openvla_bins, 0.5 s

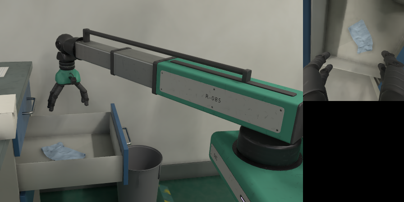R -333 11 1414, -4 93 38, -87 16 -48, 126, tips 18 -66 147, 18 77 145, -18 74 147, -18 -65 147. Camera 1180, 4 -93 -38

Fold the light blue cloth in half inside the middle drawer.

done
